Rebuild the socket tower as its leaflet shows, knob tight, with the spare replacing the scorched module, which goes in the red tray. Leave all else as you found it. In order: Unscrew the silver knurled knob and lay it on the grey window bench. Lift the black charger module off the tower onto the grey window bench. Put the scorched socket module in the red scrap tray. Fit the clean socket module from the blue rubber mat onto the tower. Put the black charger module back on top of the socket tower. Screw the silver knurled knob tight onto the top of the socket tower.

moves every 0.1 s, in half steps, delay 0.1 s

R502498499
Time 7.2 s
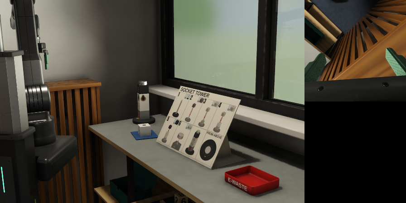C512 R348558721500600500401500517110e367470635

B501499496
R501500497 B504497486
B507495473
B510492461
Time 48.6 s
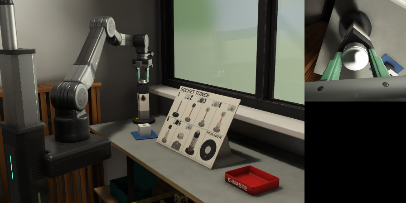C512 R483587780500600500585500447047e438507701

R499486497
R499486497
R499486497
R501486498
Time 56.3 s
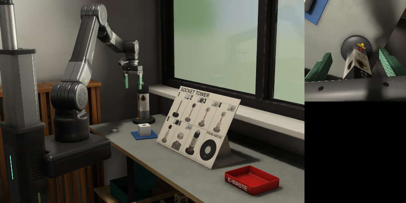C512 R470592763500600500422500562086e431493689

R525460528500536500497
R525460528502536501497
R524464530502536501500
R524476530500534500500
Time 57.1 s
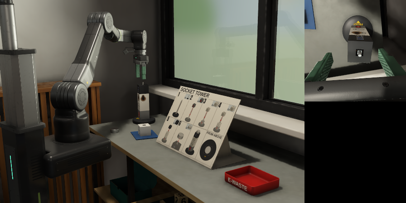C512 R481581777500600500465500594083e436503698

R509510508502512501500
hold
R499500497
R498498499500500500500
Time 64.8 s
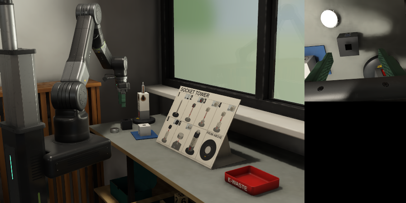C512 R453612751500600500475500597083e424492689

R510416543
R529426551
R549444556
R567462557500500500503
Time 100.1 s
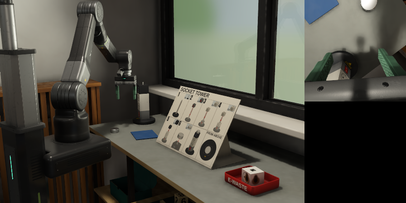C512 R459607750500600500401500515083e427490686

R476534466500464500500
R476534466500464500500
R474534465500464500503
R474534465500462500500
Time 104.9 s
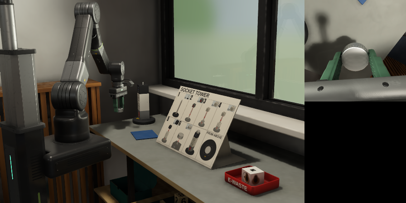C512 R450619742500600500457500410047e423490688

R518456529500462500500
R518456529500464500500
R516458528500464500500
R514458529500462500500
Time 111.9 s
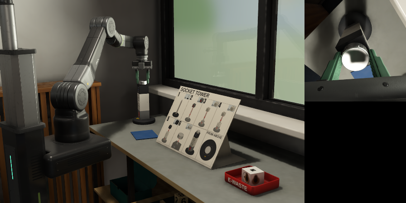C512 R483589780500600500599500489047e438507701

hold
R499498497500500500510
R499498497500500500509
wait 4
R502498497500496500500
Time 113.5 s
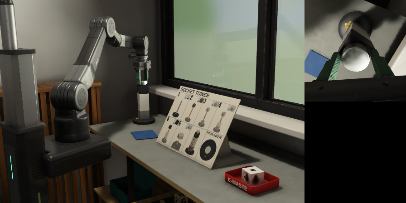C512 R482589780501600500551500586056e438507701

R502498497499390502500
R501498498500390500500
R499498497500392500500
R499498497500392500500
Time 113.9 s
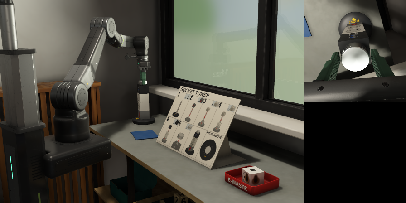C512 R483589780500600500471500596056e438507701

R499498497502390501500
R499498497500390500500
R500496496500392500500
R499498497500392500500
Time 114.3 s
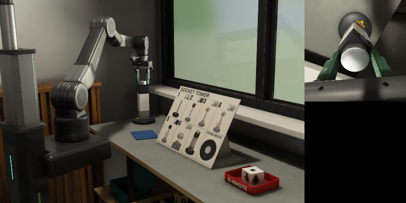C512 R482589780500600500410500543056e438507701

R501498498500392500500
R501498498500390500500
R500498496500390500500
R500498496500392500500
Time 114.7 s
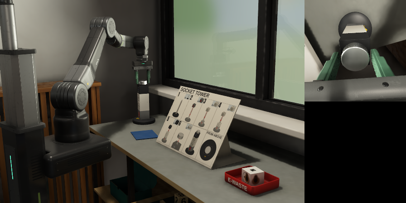C512 R483589780500600500408500462056e438507701

R499498497500392500500
R499498497502390501500
R499498497502390501500
R501496498500392500500
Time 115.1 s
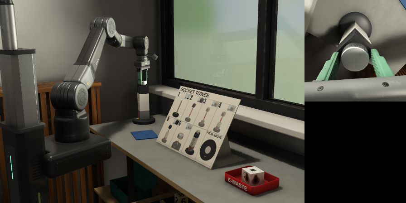C512 R482589780500600500466500406056e438507701

R501496498501392498500
R499498497500390500500
R500498496500390500500
R499498497502394501500
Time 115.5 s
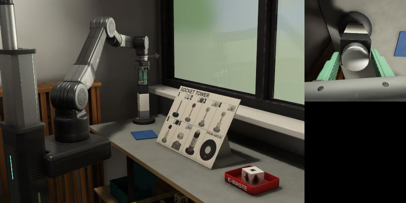C512 R482589780500600500547500412056e438507701

R499498497502430501500
R501498498500472500500
hold
R500498496
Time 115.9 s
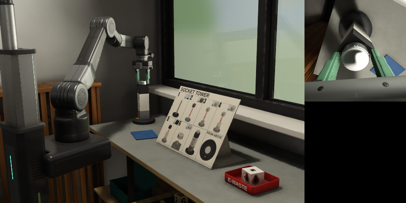C512 R483589780500600500585500448056e438507701

hold
R499498497500502500460
R499498497500500500460
R499498497500500500460
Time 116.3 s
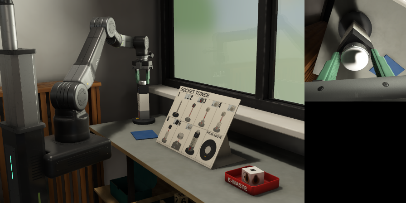C512 R483589780500600500585500447056e438507701

hold
R501498498502500501490
R501498498501500498490
R501498498501502498490
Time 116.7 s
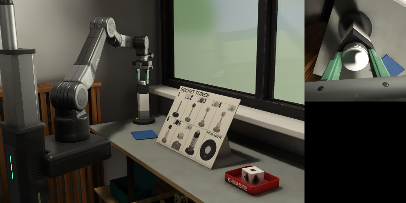C512 R482589780500600500585500448047e438507701

R499498497502538501500
R499498497500582500500
R501498498500604500500
R501498498500608500500
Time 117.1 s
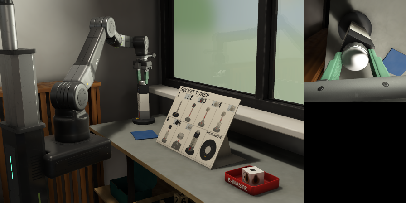C512 R482589780500600500565500424047e438507701

R501498498500610500500
R501498498500610500500
R502498497500608500500
R500498496500608500500
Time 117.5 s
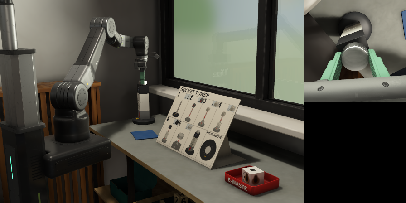C512 R482589780500600500488500401047e438507701

R500498496500610500500
R500498496500610500500
R500498496500610500500
R500498496500610500500
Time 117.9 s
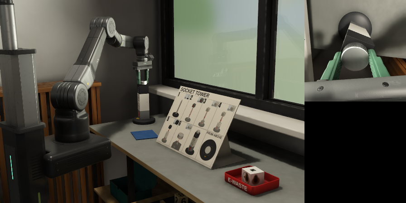C512 R482589780500600500418500442047e438507701

R500498496500610500500
R500498496500610500500
R500498496500608500500
R500498496500608500500
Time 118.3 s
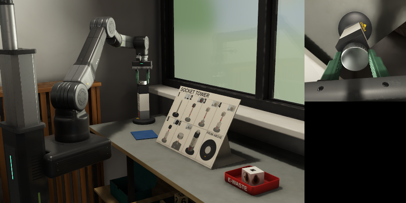C512 R483589780500600500403500522047e438507701

R500498496500610500500
R500498496500610500500
R500498496500610500500
R499498497500610500500
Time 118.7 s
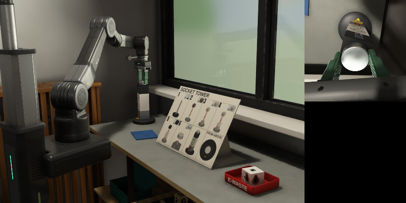C512 R483589780500600500451500587047e438507701

R499498497500608500500
R499498497500608500500
R499498497500610500500
R499498497500610500500
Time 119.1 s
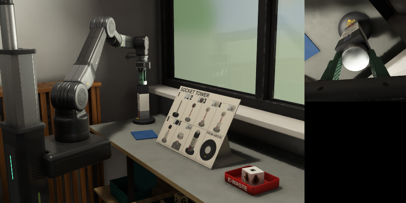C512 R483589780500600500531500595047e438507701

R499498497500610500500
R499498497500610500500
R499498497500608500500
R499498497500606500500
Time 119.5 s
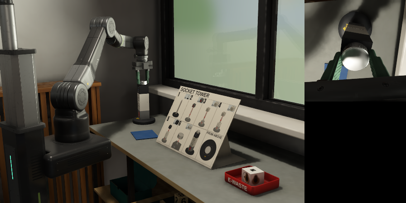C512 R483589780500600500592500540047e438507701

R499498497500572500500
R499498497500528500500
hold
hold
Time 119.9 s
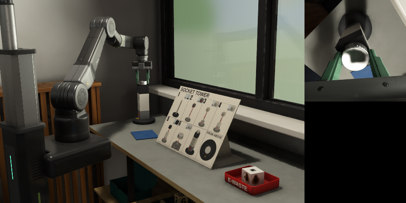C512 R483589779500600500599500488047e438507701

R499498497500500500510
hold
hold
hold
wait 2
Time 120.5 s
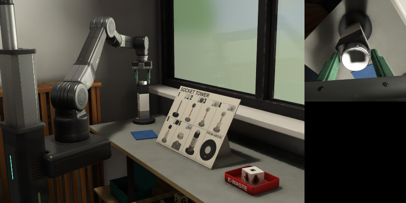C512 R482589780500600500599500488057e438507701

R501498498500482500500
R501498498500440500500
R500498496502406501500
R500498496502392501500
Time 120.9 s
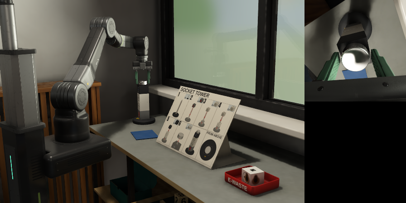C512 R482590780500600500598500519057e438508702

R500498496500390500500
R499498497500392500500
R499498497500392500500
R501498498500390500500
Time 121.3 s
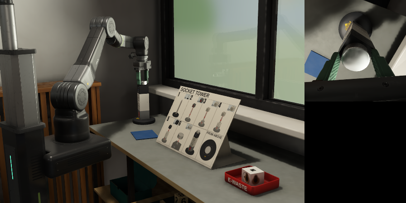C512 R482590780500600500553500585057e438507701

R501498498500390500500
R499498497500392500500
R499498497500392500500
R499498497500390500500
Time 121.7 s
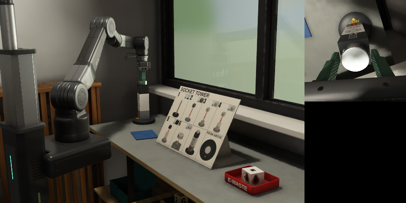C512 R482590780500600500472500596057e438507701

R500498496500390500500
R500498496500390500500
R501498498500390500500
R501498498500392500500
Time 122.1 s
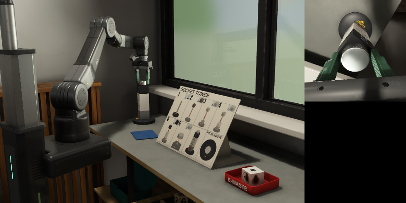C512 R482590779500600500410500543057e438507701

R499498497500392500500
R499498497500390500500
R499498497500390500500
R500498496500392500500
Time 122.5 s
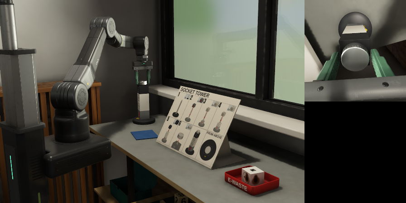C512 R482590780500600500407500462057e438507701

R500498496500392500500
R501496498500390500500
R501498498500390500500
R499498497502392501500
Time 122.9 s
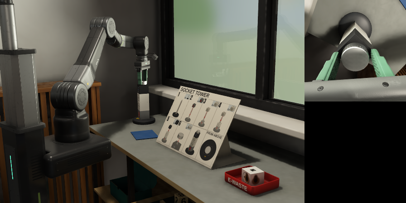C512 R483589780500600500466500406057e438507701

R499498497502392501500
R500498496500390500500
R499498497500390500500
R499498497500390500500
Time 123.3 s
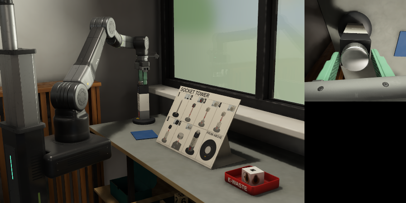C512 R483590779500600500547500412057e438507701

R499498497500408500500
R499498497502452501500
R501498498502486501500
hold
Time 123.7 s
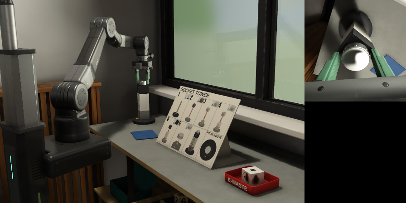C512 R482590780500600500585500447057e438507701

hold
R500498496500502500460
R500498496501502498460
R499498497501500498460
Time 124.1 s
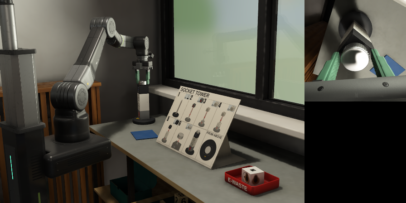C512 R483590780500600500585500447057e438507701

hold
hold
R499498497500500500490
R499498497500518500490
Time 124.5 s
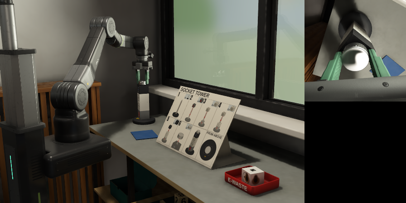C512 R482590780500600500585500447048e438507701

R499498497500560500490
R499498497500594500500
R499498497500608500500
R499498497500610500500
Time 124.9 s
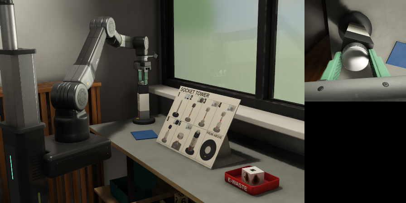C512 R482590780500600500548500412048e438507701

R499498497500608500500
R500498496500608500500
R500498496500610500500
R500498496502610501500
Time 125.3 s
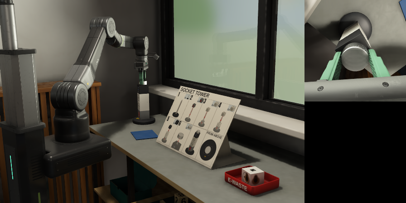C512 R482590780500600500468500405048e438507701

R500498496502610501500
R499498497500610500500
R499498497500610500500
R500498496500610500500
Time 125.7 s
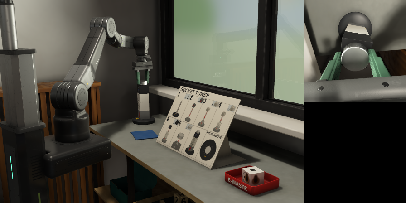C512 R482590780500600500408500461048e438507701

R500498496500608500500
R500498496500608500500
R500498496500610500500
R500498496500610500500
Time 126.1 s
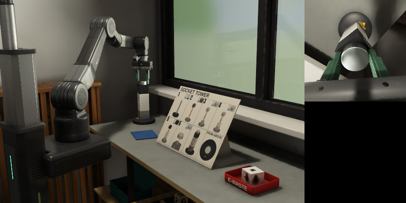C512 R483590780500600500409500542048e438507701

R499498497500610500500
R499498497500610500500
R499498497500608500500
R499498497500608500500
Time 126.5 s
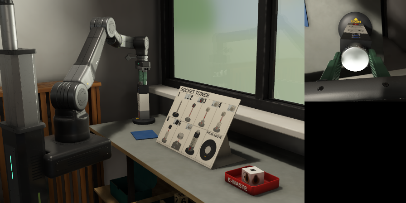C512 R483590780500600500470500595048e438507701

R499498497500610500500
R499498497500610500500
R499498497500610500500
R499498497500610500500
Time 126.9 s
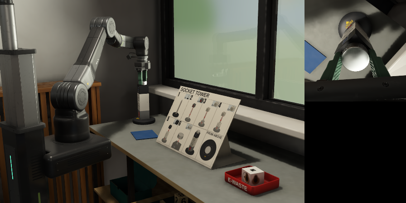C512 R483590780500600500551500586048e438507701

R499498497500610500500
R499498497500608500500
R499498497500608500500
R499498497500592500500
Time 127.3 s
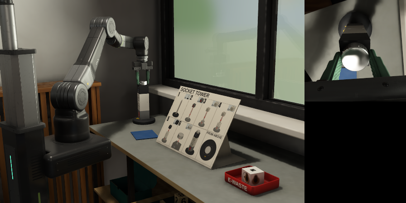C512 R483590780500600500598500520048e438507701

R499498497500550500500
hold
R499498497500502500500
hold
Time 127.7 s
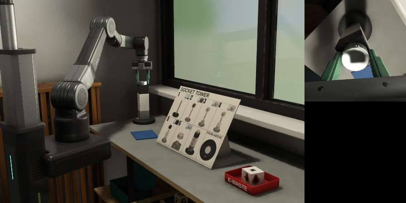C512 R483590780500600500599500488048e438507701

hold
R499498497500500500510
R499498497500500500509
hold
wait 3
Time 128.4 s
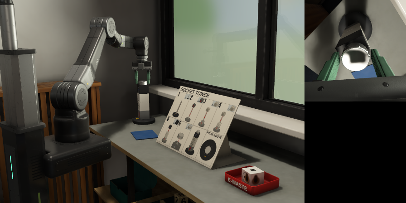C512 R482590780500600500599500488057e438507701

R502498497500484500500
R502498497500444500500
R499498497500410500500
R499498497500400500500
